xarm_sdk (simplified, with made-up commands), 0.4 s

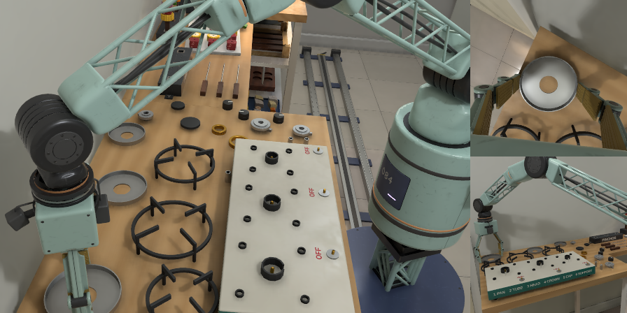R 1000 264 18, 0 0 -100, -3 -100 0, 131. Base. Camera 972 871 743, -30 -75 -59, -94 32 7
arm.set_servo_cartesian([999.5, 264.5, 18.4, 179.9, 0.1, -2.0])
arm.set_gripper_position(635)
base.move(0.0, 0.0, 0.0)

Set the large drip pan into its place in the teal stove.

arm.set_servo_cartesian([998.6, 264.8, 31.5, 179.9, 0.1, -2.0])
arm.set_gripper_position(605)
